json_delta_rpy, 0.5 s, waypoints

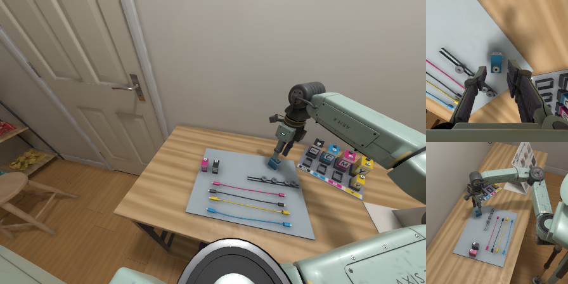R 696 -101 97, 0 0 -100, 81 -58 0, 38. Base. Head 19 43. Camera 234 27 524, 69 24 -68, 33 -95 0

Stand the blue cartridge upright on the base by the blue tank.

{"arm": {"position": {"x": -1.4, "y": 1.5, "z": -47.4}, "rotation": {"roll": 0.1, "pitch": 0.0, "yaw": -2.1}}}
